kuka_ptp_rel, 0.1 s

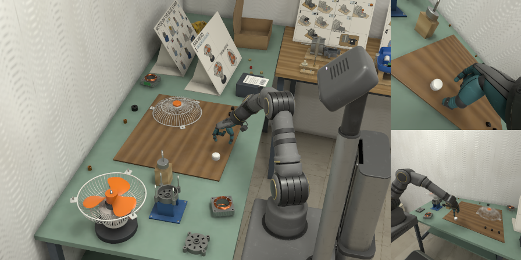R joints 68 37 3 92 47 44 -94, 351 -401 92, 0 1 -100, 100 -7 0, 31, tips 13 9 104, 13 69 105, 5 37 63. Torso joints 534. Base. Camera 58 1155 1297, 21 -78 -59, -97 -25 -1

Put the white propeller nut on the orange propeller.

PTP_REL {A1 0.11, A2 0.27, A3 0.15, A4 0.15, A5 0.21, A6 -0.32, A7 -0.40}
GRIP(31.8)
